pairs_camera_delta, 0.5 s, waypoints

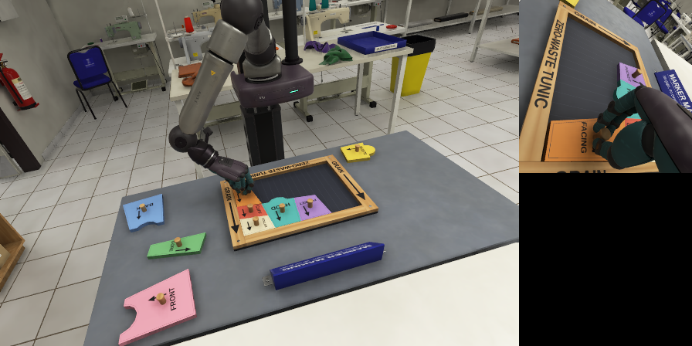R -55 52 883, 21 79 58, 96 -6 -26, 6, tips 16 36 124, 24 56 126, 7 58 125, -10 42 57, -22 41 52. Base. Camera 1431, -12 -80 -59

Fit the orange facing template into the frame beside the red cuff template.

position x=-2 y=+1 z=-1 rotation rx=-0.2 ry=+0.0 rz=+0.0 grip=+5 thumb thumb_x=+0 thumb_y=-3 thumb_z=+0 index index_x=+0 index_y=+4 index_z=+0 middle middle_x=+0 middle_y=+3 middle_z=+0 ring ring_x=+0 ring_y=+0 ring_z=+0 little little_x=+0 little_y=+0 little_z=+0 | base forward=+0 left=+0 turn_left=+0.0
